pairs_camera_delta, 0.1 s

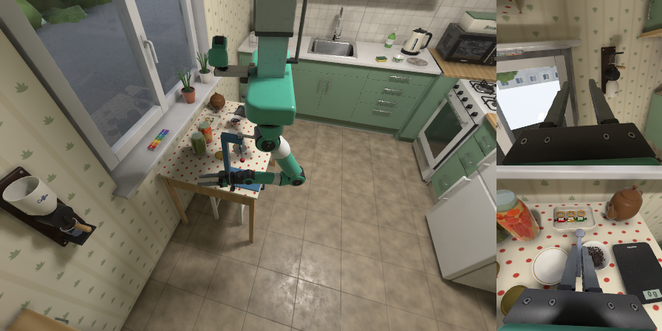R -92 -414 1710, -70 18 70, 44 -66 61, 8. L -241 76 1124, -99 8 7, 1 75 -67, 38. Base. Camera 1174, 0 -67 -75

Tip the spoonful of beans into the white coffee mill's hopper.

R: position x=+51 y=+20 z=+49 rotation rx=-0.3 ry=+6.9 rz=+3.2 grip=-8 | L: position x=+0 y=+0 z=+0
